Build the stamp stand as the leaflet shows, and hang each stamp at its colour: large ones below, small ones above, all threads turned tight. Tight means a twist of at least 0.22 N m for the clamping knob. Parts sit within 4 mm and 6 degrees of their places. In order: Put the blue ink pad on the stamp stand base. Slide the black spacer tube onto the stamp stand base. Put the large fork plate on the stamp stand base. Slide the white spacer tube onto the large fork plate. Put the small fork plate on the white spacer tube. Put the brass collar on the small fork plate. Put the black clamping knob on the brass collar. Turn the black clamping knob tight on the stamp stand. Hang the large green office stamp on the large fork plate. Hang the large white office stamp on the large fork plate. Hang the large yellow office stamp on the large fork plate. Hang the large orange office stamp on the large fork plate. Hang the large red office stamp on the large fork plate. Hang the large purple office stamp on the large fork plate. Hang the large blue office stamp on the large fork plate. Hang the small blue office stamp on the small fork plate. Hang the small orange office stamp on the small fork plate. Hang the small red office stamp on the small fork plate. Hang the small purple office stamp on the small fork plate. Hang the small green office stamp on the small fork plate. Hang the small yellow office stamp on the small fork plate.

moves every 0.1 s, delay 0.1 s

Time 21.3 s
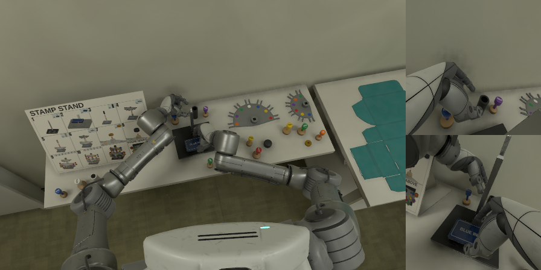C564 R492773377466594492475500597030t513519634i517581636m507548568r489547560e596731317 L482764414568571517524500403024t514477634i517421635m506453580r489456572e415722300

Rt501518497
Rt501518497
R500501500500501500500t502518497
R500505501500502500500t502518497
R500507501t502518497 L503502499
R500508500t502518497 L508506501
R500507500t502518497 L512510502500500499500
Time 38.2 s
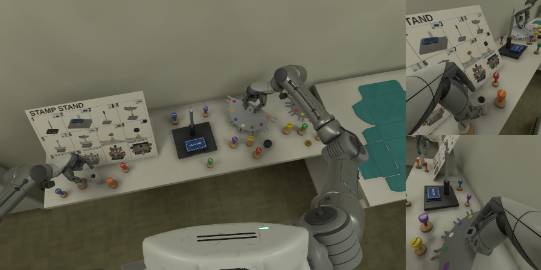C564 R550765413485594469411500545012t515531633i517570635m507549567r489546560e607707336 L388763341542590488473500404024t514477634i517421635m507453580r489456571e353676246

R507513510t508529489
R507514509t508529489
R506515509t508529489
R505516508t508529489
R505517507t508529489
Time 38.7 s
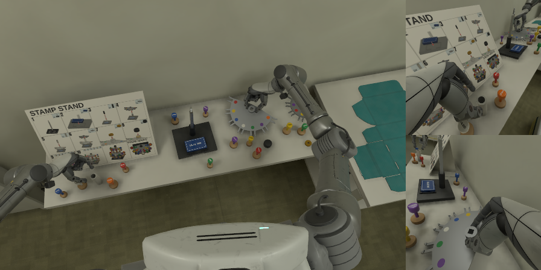C564 R553773418484594469411500545012t515531633i517570635m507549567r489546560e599707340 L388763341542590488472500404024t514477634i517421635m507453580r489456571e353676246

R504516505t508529489
R504515503t508529489
R503512502t508529489
R502510501t508529489
R501507501t504515496i502485496
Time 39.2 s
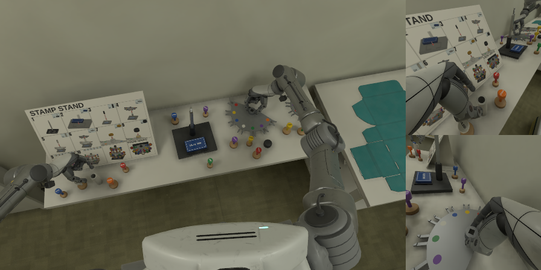C564 R554780420484594469411500545012t515531633i517570635m507549567r489546560e591706344 L388763341542590488473500404024t514477634i517421635m507453580r489456571e353676246

R501505500t500500501i500499500
R501502499t500499500i500501500
hold
Rt500500499i500501500
Ri500501500
Rt499496500i500505500m500500501r500500501
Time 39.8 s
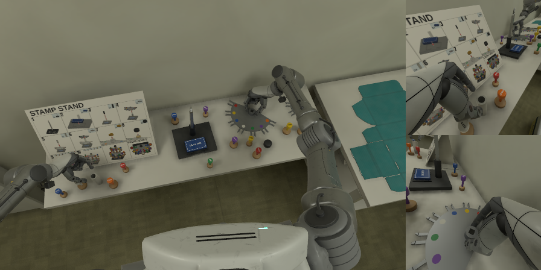C564 R554782420485594469411500545016t515528633i517573635m507549567r489546560e589706345 L388763341542590488473500404024t514477634i517421635m507453580r489456571e353676246

Rt499494500i500506500m500499506r500498505
R501494499t499493500r500497507
R501485498t499494501i500501500m500500506r500497507
R503478498500506501500i500502500m500500506r500499506
R506479498499515502500m500500506r500500504
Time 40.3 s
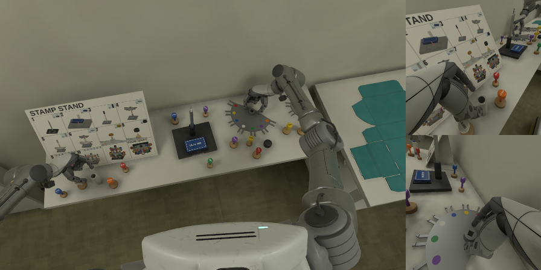C564 R554777421484594470412500547026t514521634i517578635m507548575r489543568e595706343 L388763341542590488472500404024t514477634i517421635m507453580r489456571e353676246

R508483498499522502500t500501500m500499505r500500503
R509487497498527503500e534510471
R508490497498529503500
R508494497499530503500
R507499497499530504500
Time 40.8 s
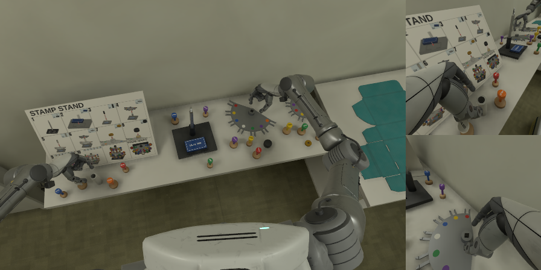C564 R558771420467592480446500584026t514521634i517580635m507547580r489543571e612712328 L388763341542590488473500404024t514477634i517421635m507453580r489456571e353676246

R506502497499530504500
R504506497499530503500
R503509497500529503500
R502511497500525503500
R501510497500519502500
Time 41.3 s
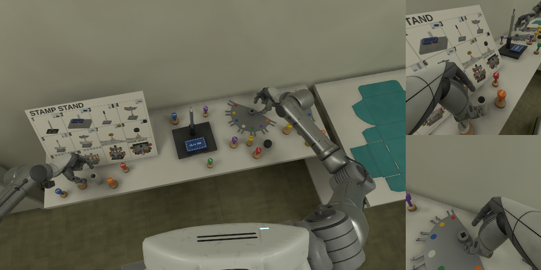C564 R560774420457590495488500599026t514521634i517580635m507547580r489543571e614723314 L388763341542590488473500404024t514477634i517421635m507453580r489456571e353676246

R500507498500512501500
hold
hold
hold
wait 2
R495506499500501499500
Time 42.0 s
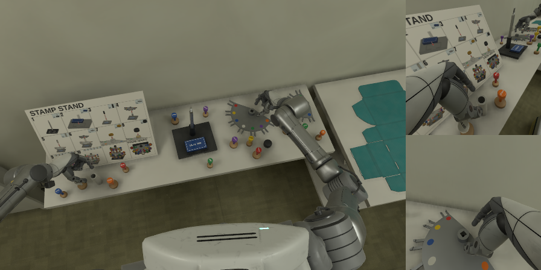C564 R560776420456590499499500600026t514521634i517580635m507547580r489543571e611727310 L388763341542590488472500404024t514477634i517421635m507453580r489456571e353676246

R490512499500502499500t500502500
R488514499500502500500t501505500i500496500
R490512499t501508500i499492500
R494508499t502510500i500490500
Rt501510500i500489500
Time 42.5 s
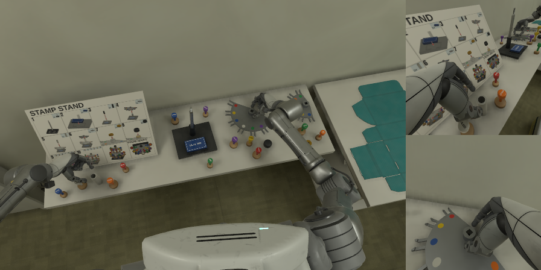C564 R555781420456590500501500600018t515527634i516575635m507547580r489543571e606730310 L388763341542590488472500404024t514477634i517421635m507453580r489456571e353676246

Rt501504500i501494500
Rt501510497i502490497m500500499r500500499
R500501499t502522492i504478491m500500496r500500497
Rt503532487i505470486
Rt503531488i504471488m500500496r500500497
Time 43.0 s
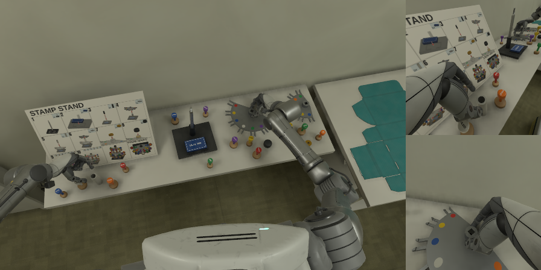C564 R555782420456590500501500600012t515531634i518570635m507547577r489543569e606730310 L388763341542590488473500404024t514477634i517421635m507453580r489456571e353676246

R500498499t503532488i504469487m500500497r500500497
R500490499t503531488m500500497r500500497
R499479499t503529489i505472489m500500497r500500497
R494467498501498500500t502524492i502477492m500500497r500501497
R488460496500495500500t502521494i502480494m500500497r500501497
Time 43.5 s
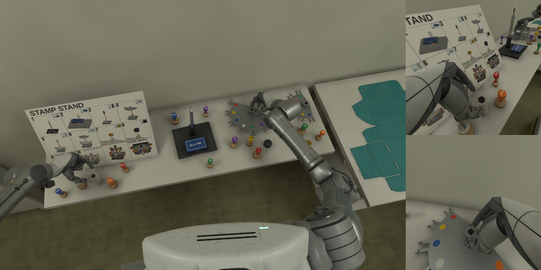C564 R553773419457590500499500600012t515530634i516570635m507547572r489544564e607729310 L388763341542590488472500404024t514477634i517421635m507453580r489456571e353676246

R480453495500492500500t503525491i504477492m500500497r500501497
R473449494500491500500t503528490i505474490m500500497r500501498
R470446493500490500500t504532488i505471488m500501498r500501498
R469445492499489501500t504533487i505469487r500502499
R470445493499489501500t504533487m500501499
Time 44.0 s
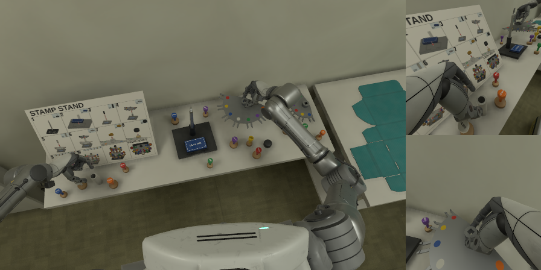C564 R539748416457590493483499599012t515530634i516570635m507548568r489546561e610722318 L388763341542590488472500404024t514477634i517421635m507453580r489456571e353676246

R470445493499489501500t504533487
R469446492499489500500t504533487i506470487
R469446492499489500500t504533487
R468446491499488501500t504533487
R466449490500487501500t504533487
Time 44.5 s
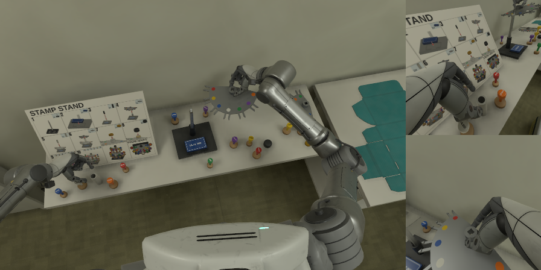C564 R523722411459590485465500594012t515530634i516570635m507548568r489546561e608711331 L388763341542590488472500404024t514477634i517421635m507453580r489456571e353676246

R459458485500486500500t504533487
R453471480500484500500t504533487
R450490475499483501500t504533487
R451507473499484501500t504533487
R455518472499485501500t504533487
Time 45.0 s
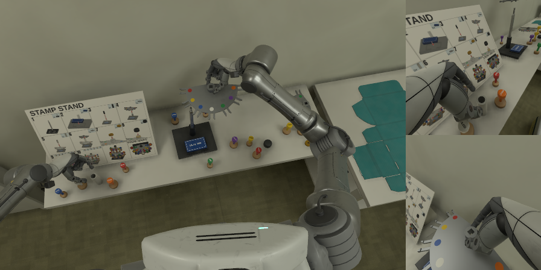C564 R501714401465590475443500582012t515530634i516570635m507548568r489546561e596707341 L388763341542590488472500404024t514477634i517421635m507453580r489456571e353676246

R461520475500487500500t504533487
R471516481500490500500t504533487
R481510487500493501500t504533487
R491505493t504533487
Rt504533487
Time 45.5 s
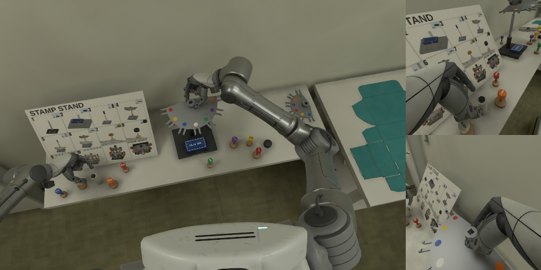C564 R487722393469590470430500572012t515530634i516570635m507548568r489546561e588711342 L388763341542590488472500404024t514477634i517421635m507453580r489456571e353676246

Rt504533487
R502498499t504533487
Rt504533487
Rt504533487
R502498499t504533487
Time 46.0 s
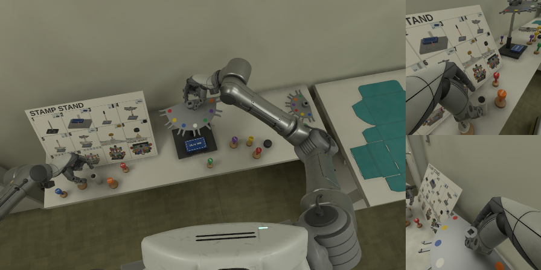C564 R487722393469590470430500572012t515530634i516570635m507548568r489546561e588711342 L388763341542590488473500404024t514477634i517421635m507453580r489456571e353676246

R503498499t503533487
Rt503533487
Rt503533487
Rt503533487
Rt503533487
R502499500498499501500t503533487
R502499500495498503500t503533487
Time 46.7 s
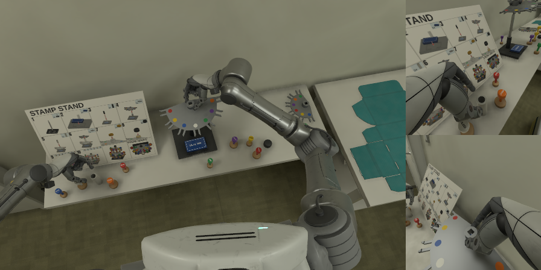C564 R488722392469590470430500572013t515530634i516570635m507548568r489546561e589711342 L388763341542590488472500404024t514477634i517421635m507453580r489456571e353676246

R502500501493498505500t503533487
R502500501492498506500t503533487
R503501501492498506500t503533487
R502502501492498505500t503533487
R502506500494499503500t503533487
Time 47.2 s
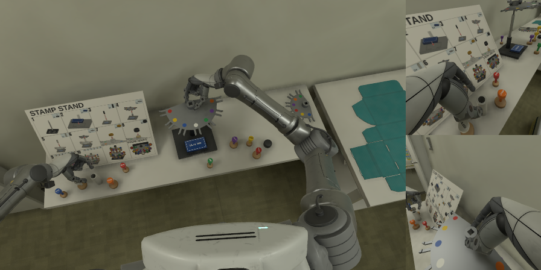C564 R488723393462582456427503569013t515530634i516570635m507548568r489546561e588711342 L388763341542590488472500404024t514477634i517421635m507453580r489456571e353676246

R502510500t503533487
R502513499t503533487
R501514499t503533487
R501514498t503533487
R502513499t503533487
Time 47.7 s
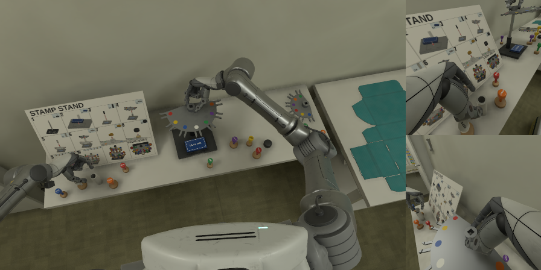C564 R488729393462580454427504568013t515530634i516570635m507548568r489546561e588714340 L388763341542590488473500404024t514477634i517421635m507453580r489456571e353676246

R502509500t503533487
R502504500t503533487
Rt503533487
Rt503533487i505470488
Rt503533487
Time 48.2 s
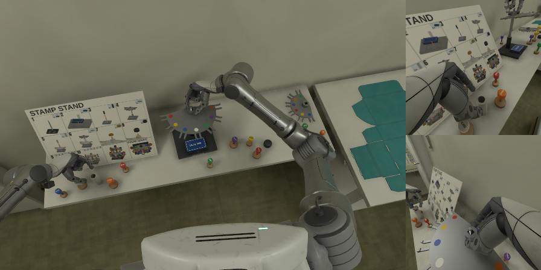C564 R488733393462580454427504568013t515530634i517570635m507548568r489546561e588715339 L388763341542590488473500404024t514477634i517421635m507453580r489456571e353676246

R502503499t503533487
R501510499t504533486
R501521499500499500500t504533486i498471487
R501533499500498500500t504533487
R501540499t504533487
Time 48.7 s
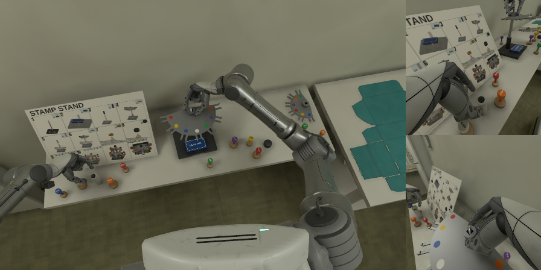C564 R488737393462580454427504568012t515531633i523570635m507548568r489546561e587717337 L388762341542590488473500404024t514477634i517421635m507453580r489456571e353676246

R501536500t505532488
R502532499t505533487
R501530499
R501525499500499500500 L503503498
R501519500 L507510498
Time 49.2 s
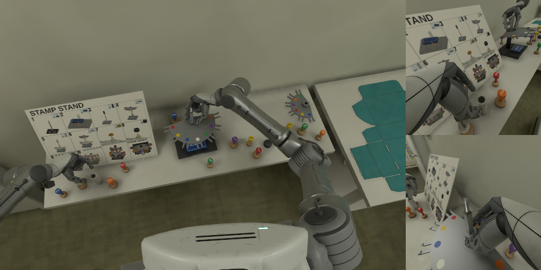C564 R488756393462580454426504567012t515531634i521570635m507548568r489546561e584722333 L388763341542590488473500404024t514477634i517421635m507453580r489456571e353677246

R501511499 L508512497
R502504499
hold
L501499499
hold
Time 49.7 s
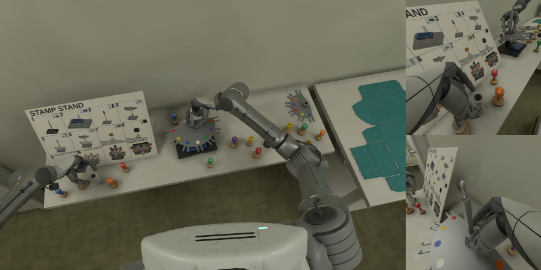C564 R488760393462580453426504567012t515531634i521570635m507548568r489546561e584723333 L390767340542590488472500404024t514477634i517421635m507453580r489456571e354679247

R501499499t504517495i499483494 L503502499t501495500i500503500
Rt500501500i500499500 L506508498t501492500i499507500
Rt500499500i501501500 L507510497t502489500i500510500
R502500500i501501500 Lt502489500i500511500
Rt500500499 Lt501495500i501507500
Rt500499500i500501500 Lt500496498i501506498m500500499r500500499
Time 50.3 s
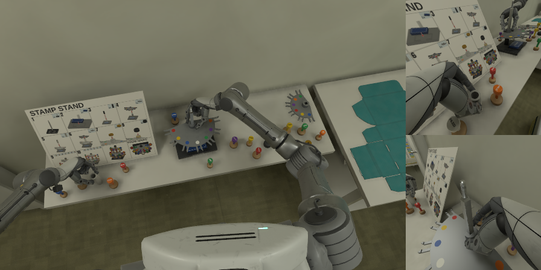C564 R488760393462580453426504567015t515529634i521572636m507548568r489546561e584723333 L392770340542590488472500404011t515468635i516429636m507453580r489456571e354681247

Rt499495500i500504500m500500501 Lt501490496i502511496m500500497r500500497
Rt499492500i499507500m500499506r500498505 Lt501486495i502513495m500500496
R502495501t499492500i497506500m500498508r500499506 L502494500t501486496r500500497
R506486504t499493501i496503500m500498508r500499506 L504484501500501501500t501485496i501513496m500500497r500500497
R514480508501503500500i496502500m499500506r500499506 L511473505t501485496m500500497r500500497
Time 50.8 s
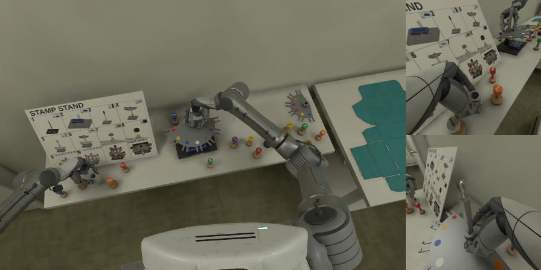C564 R489759393463580453426504567025t514522634i519579636m507547574r489545565e584722334 L392769340542590488472500404010t516468634i517431635m507453576r489456568e354679247

R526481512502507499500t500500501m499501504 L522466510500501500500t501485496m500500497r500500497
R539486515502512498500t500502500m500501503r500499504 L533461516500502500500t501485496m500500497r500499497
R550490518502517498500m500500502 L539459519500502500500t501485496m500500497r500499497
R557493520502520498500 L540457521501502500500t501486496m500500497r500499497
R560493520502522497500 L541458521501502499500t501486496m500500497r500499497
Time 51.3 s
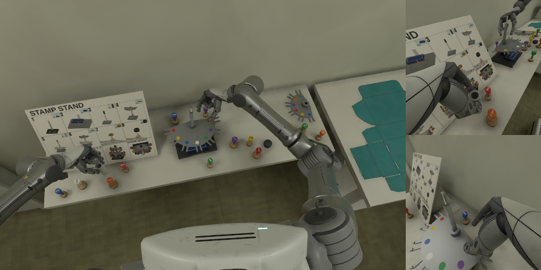C564 R506752402457582464440504580026t514521634i516581636m507547580r489544571e598720329 L405751347541590487470500405010t516468634i516431635m507453572r489455563e353672253

R559493520502522497500 L541458521501502499500t501486496m500499497e504494527
R558493519502522497500 L541457521501502499500t501486496r500499498
R558496519502522496500 L541458521500503500500t501486496r500499499
R559498518502522496500 L541459521t501486496
R559503516502522496500 L543461522501502499500t501486496
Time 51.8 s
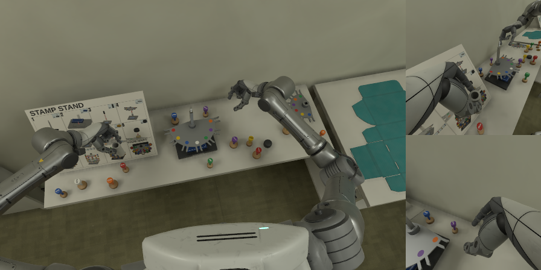C564 R535749413451586485475503597026t514521634i516581636m507547580r489544571e611720319 L426730358541590485466500406010t516468634i516431635m507452568r489454560e356669267

R559509513502522496500 L545465523501502499500t501486496
R558514510501521496500 L548471524501503500500t501486496
R557519508501521496500 L550477526501503500500t501486496
R557521508500521495500 L552483527501503500500t501486496
R556522507500521495500 L553488528t501486496e531505549
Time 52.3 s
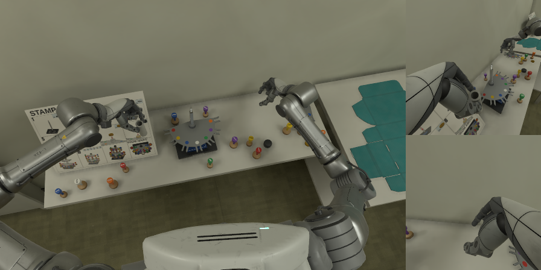C564 R568756421456589506517502599026t514521634i516581636m507547580r489544571e616724309 L452714373541590484461501408010t516468634i516431635m507452568r489454560e366672288

R556521507500521495500 L553491528501502499500t501486496
R556522507500522496500 L553493527501503499500t501486496
R556522508499522496500 L551494526501503500500t501486496
R555522507498521496500 L549494526501502500500t501486496
R554520508498521495500 L541495521502501500500t501486496
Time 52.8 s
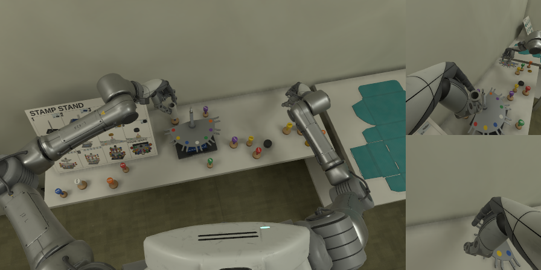C564 R595766426465592518548501588026t514521634i516581636m507547580r489544571e614727306 L477711386540590482457501410010t516468634i516431635m507452568r489454560e384673311

R551520507499520495500 L529496515t501486496
R542516505499517496500 L515498508501500499500t501486496
R530511503499513497500 L505498502t501486496
R516506502500508498500 Lt500486496
R506503500 L499499498501500500500t500486496
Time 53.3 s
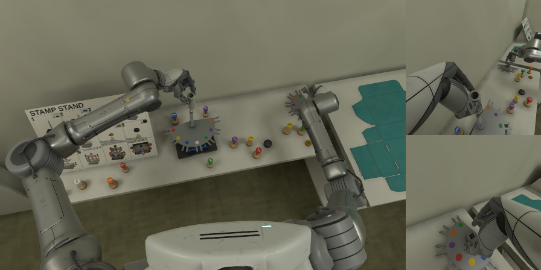C564 R618775430476594524572500570026t514521634i516581636m507547580r489544572e610728310 L488710392540590483456502410010t516468634i516431635m507452568r489454560e391674316

R501500499500501499500 Lt500486496
Lt500486496
Lt500486496
Lt500486496
R498498499 Lt500486496
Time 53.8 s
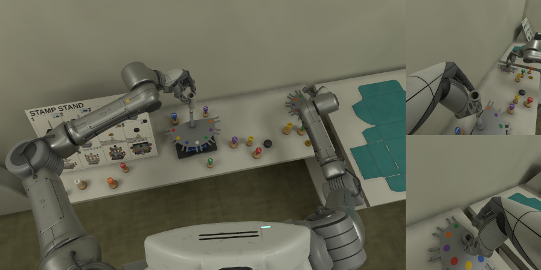C564 R618775430477594524572500569026t514521634i516581636m507547580r489544572e610728310 L488710392540590483456503410010t516468634i516431635m507452568r489454560e392674316

R497498499 L497499498t500486496
R497498499 L497499497t500486496
Lt500486496
Lt500486496
R499498499 Lt500486496
Lt500485496
L499503500498500500500t500485496
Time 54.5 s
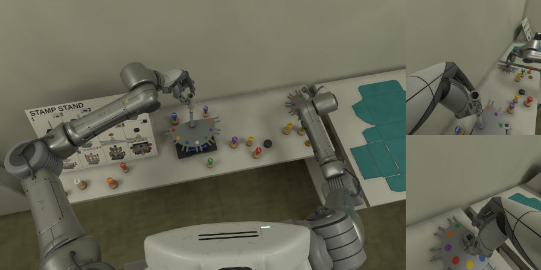C564 R617775430477594524572500569026t514521634i516581636m507547580r489544572e609728310 L487710392540590483456503410010t516468634i516431635m507452568r489454560e391674316

L498508501497500500500t500486496
L498514501497500500500t500486496
L498520500t500486496
L499525499t500486496
L499527498t500486496
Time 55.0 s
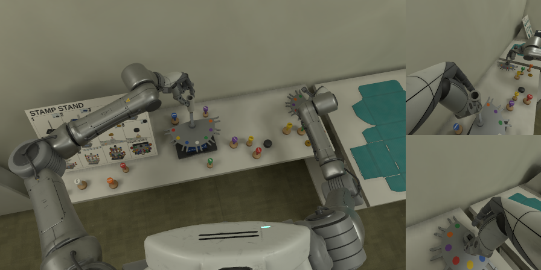C564 R617775430477594524572500569026t514521634i516581636m507547580r489544571e609728310 L487717393540589480456499410010t516468634i516431635m507452568r489454560e393678316

L499532498t500486496e505516498
L499538498t500486496e506518497
L499540498t500486496
L499536499t500486496
R499503499 L499528498t500486496
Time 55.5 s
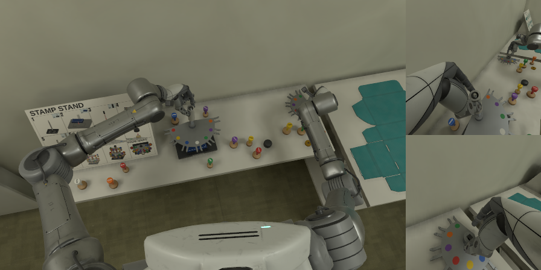C564 R617775430477594524572500569026t514521634i516581636m507547580r489544572e609728310 L487735393540589479456499410010t516468634i516431635m507452568r489454560e395687314

R499509498 L499519498t500485496
R498510498 L499510499t500486496
Lt500486496i502514496
Lt500486496
Lt500485496
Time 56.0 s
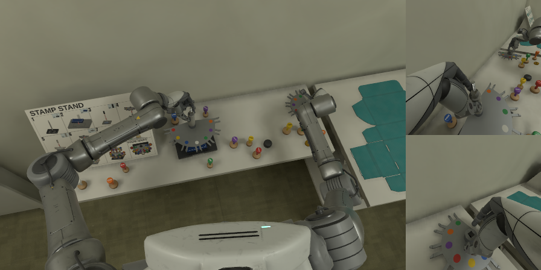C564 R617779430477594524572500569026t514521634i516581636m507547580r489544572e608729310 L487742393540589480456500410010t516468634i516431635m507452568r489454560e396690313

Rt500501500i500498500 Lt500485495
R500502499t501504500i500495500 Lt501475491i504524492r500500501
R500508499t501508500i500491500 Lt502471489i505528489
R499508499t502510500i500489500 Lt500487496i502513496
Rt502511500i501489500 Lt500501500i500499500r500500499
Rt501507500i500493500 L499500498t500501500r500500499
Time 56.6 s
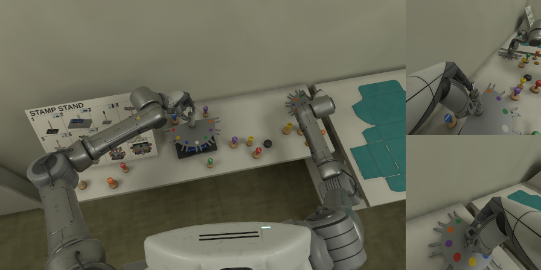C564 R617781430477594524572500569015t515529635i516572636m507547580r489544572e607729310 L487742393540589480456500410010t516468634i516431635m507452568r489454561e396690313

Rt500508498i501489497m500500499r500500499 Lt500501500i500499500
Rt502520493i504477491m500500497r500500497 Lt500501500i500499500
Rt503529488i506469486m500500496 Lt500502500i500498500
Rt503531488i505470487r500500497 Lt499506500i500495500m500500502r500501502
Rt504533487i506469487m500500497r500500497 Li500495500m500501506r500501505
